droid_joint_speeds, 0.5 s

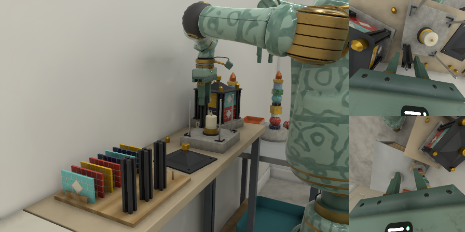R joints 129 76 -105 123 -117 124 -124, 361 -347 273, 1 0 -100, 78 62 1, 34. L joints 105 -8 -109 66 -100 90 -133, 484 -81 137, 0 0 -100, -7 100 0, 38. Torso joints 353. Base. Camera -83 943 379, 55 -80 -25, -83 -56 0

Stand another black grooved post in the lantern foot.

[0.00, 0.00, 0.00, 0.00, 0.00, 0.00, 0.00, 0.69, 0.11, 0.02, 0.04, 0.03, 0.05, 0.09, -0.04, 0.66, 0.000, 0.000, 0.000, 0.000]
